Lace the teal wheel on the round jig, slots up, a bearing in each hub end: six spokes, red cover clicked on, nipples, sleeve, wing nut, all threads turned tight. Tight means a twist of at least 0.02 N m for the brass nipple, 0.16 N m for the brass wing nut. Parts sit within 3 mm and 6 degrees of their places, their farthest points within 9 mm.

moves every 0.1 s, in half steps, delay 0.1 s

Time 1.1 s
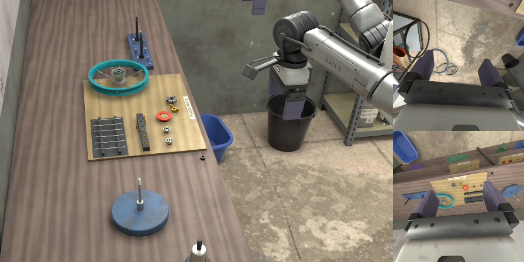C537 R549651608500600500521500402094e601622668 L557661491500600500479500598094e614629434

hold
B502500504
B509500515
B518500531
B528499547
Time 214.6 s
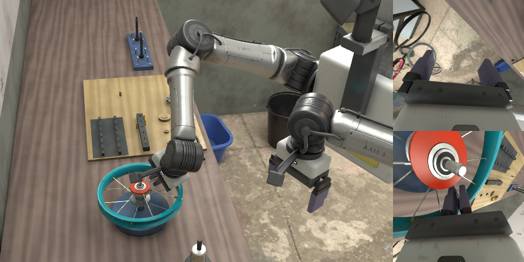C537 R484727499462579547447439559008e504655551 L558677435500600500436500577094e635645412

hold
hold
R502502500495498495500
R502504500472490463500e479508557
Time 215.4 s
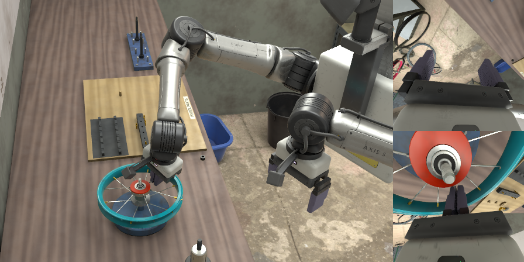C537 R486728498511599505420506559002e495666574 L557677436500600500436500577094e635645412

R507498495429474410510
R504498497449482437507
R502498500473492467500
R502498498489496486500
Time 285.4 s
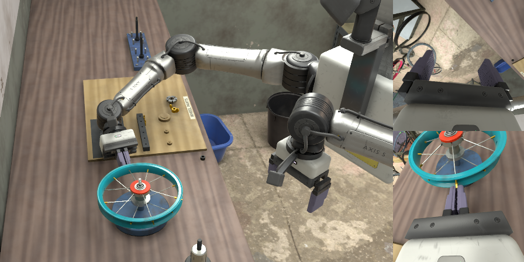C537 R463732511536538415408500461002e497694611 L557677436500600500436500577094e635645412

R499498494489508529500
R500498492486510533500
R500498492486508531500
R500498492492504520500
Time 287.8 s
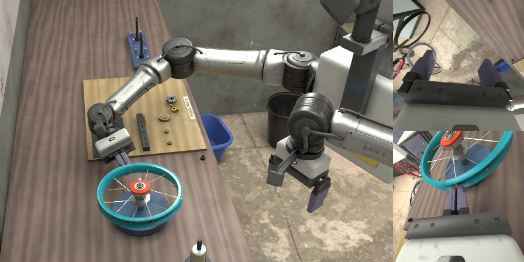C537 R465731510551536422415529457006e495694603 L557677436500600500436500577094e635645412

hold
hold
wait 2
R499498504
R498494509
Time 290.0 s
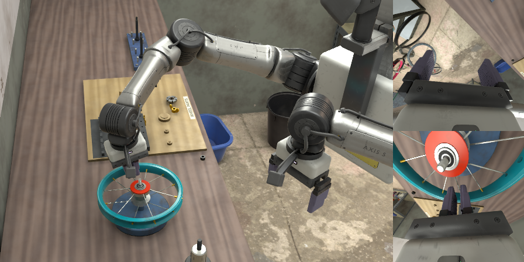C537 R468724499510598514410515459011e497662565 L557677436500600500436500577094e635644412

R500522508
R501512504500500500489
R500504502
hold
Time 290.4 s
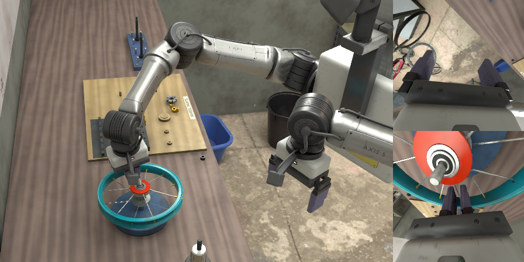C537 R468728500509598515410514459011e497664566 L557677436500600500436500577094e635645412

hold
hold
hold
hold
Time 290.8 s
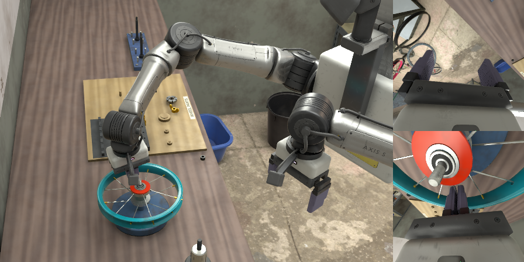C537 R468728500509598515410514459002e497664566 L557677436500600500436500577094e635645412

hold
R505500503501508496500
R511500504502516491500
R522500506503530485500
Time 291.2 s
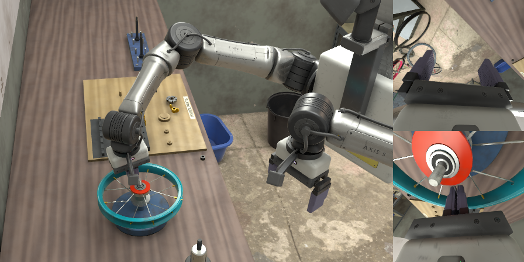C537 R469728501513598515408517464002e497664566 L557677436500600500436500577094e635645412

R532500506504542477500
R540500505504552469500
R545500499501558465500
R546500493497562466500
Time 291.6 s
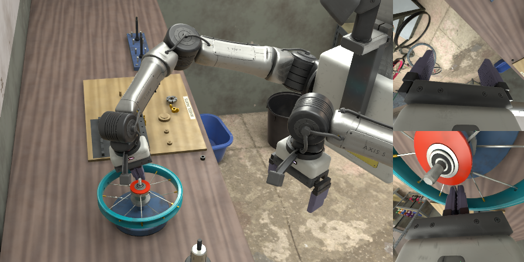C537 R475728502533594510406534492002e495667569 L557677436500600500436500577094e635645412

R544500487494560467500
R540500484490556469500e494514542
R531498484487548474500
R522498486488536482500
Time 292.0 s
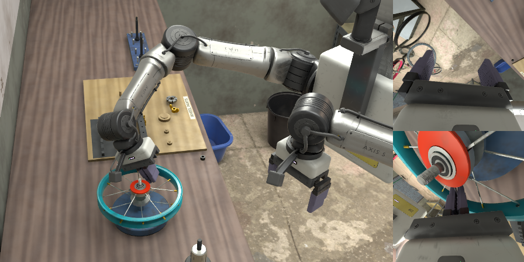C537 R484728499553584488421554527002e494670577 L557677436500600500436500577094e635645412

R515500491492524489510
R509500494497512494507
hold
hold
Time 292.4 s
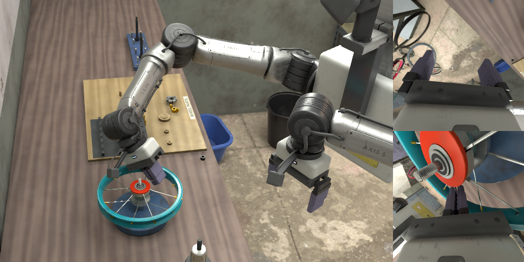C537 R487727497556579475430561536002e494672581 L557677436500600500436500577094e635645412

R498500500500500500500
hold
R500500500
hold
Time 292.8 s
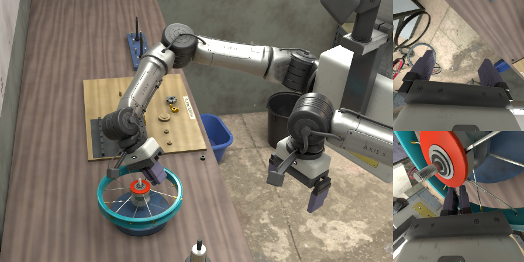C537 R487728497556579475430561536008e494672581 L557677436500600500436500577094e635645412

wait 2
R498502500522508530500
R494504503546518560500e515434475
R494500503561524582500e521426451
R493502505566526589500e521446429
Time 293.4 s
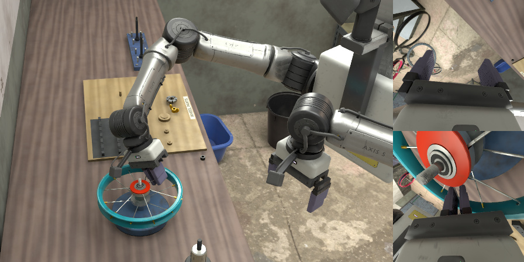C537 R486728498524597496420522555008e496662576 L557677436500600500436500577094e635645412

R493498503566526589500e521466408
R492496502563524583500e523484398
R494496501552520569500e526490401
R498496502541514553492
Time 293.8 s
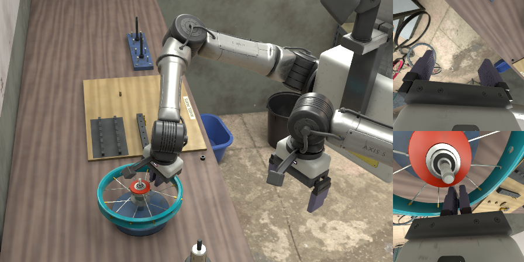C537 R485728498475591534434458563008e501657557 L557677436500600500436500577094e635645412

R498496502522508530500
R498498502508504511500
hold
hold
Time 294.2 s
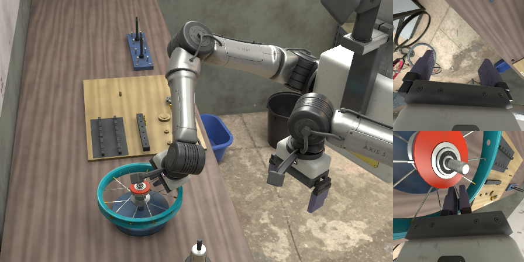C537 R484727499461579547447439559003e503656551 L557677436500600500436500577094e635644412

hold
R502502500497498494500
R504504497472490463500
R506506497447480429500
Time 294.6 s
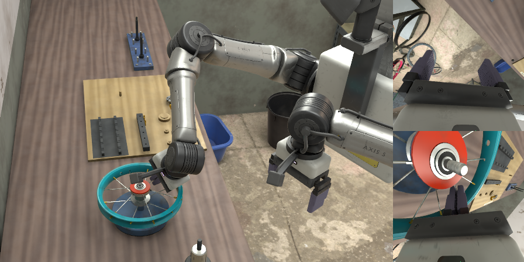C537 R485728499464582545444442560002e501656555 L558677435500600500436500577094e635644412

R506504497431474409500
R507502497427472406500
R509500494427472406500
R507498497429474410510
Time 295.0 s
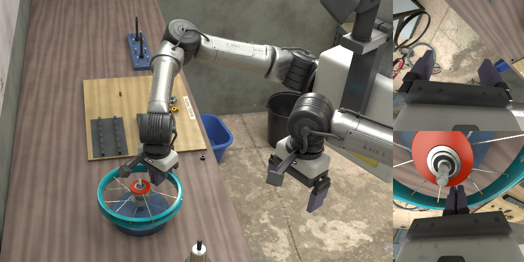C537 R486728497527596493420526554002e494672579 L557677436500600500436500577094e635644412

R504498497449482435507
R502500500474492468500
R500502500505502507500e502486498
R498502500530510537500
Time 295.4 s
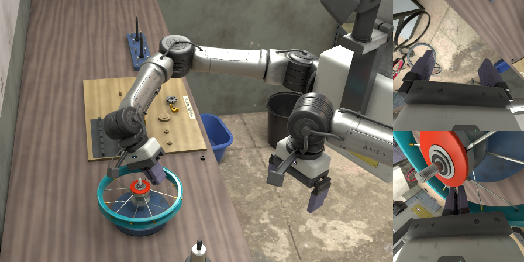C537 R487728498551583478427556540008e493680583 L557677436500600500436500577094e635645412

R496500501549518564500
R494502503563524583500
R493500505571528592500e530402402
R493498503569528593500
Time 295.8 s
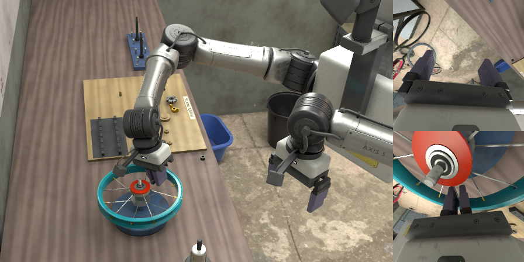C537 R486728498500599513422492562008e496663571 L557677436500600500436500577094e635645412

R493494503558522578500
R496494503544516559492
R497496505527510535500
R498498502514506518500
